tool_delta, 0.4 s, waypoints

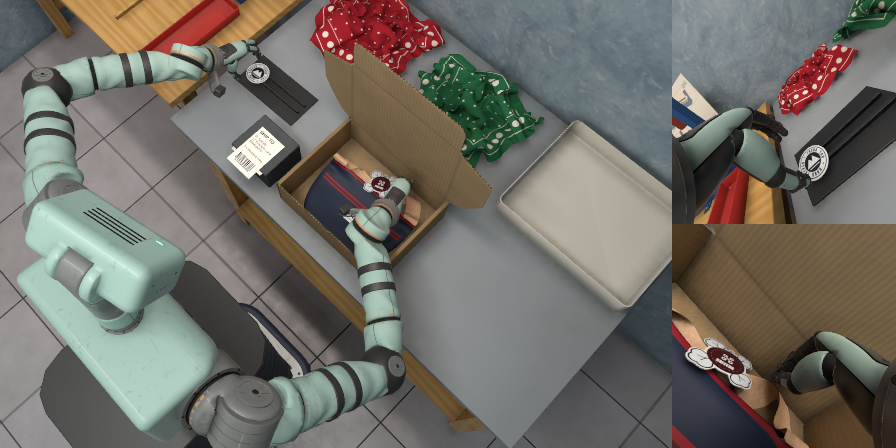R 119 1324 545, 25 91 33, 55 -42 73, 0, tips 11 40 102, 17 38 104, 5 41 105. L -251 1282 863, 17 97 17, -67 24 -70, 57, tips 13 -4 105, 18 -74 105, 4 -74 105. Base. Camera 1367, -3 94 33, 100 3 0

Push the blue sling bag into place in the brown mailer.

R499482521505498503500t504520488i499485492m499491496 L500500500500500500501t500500500i500500500m499500500 B500501500
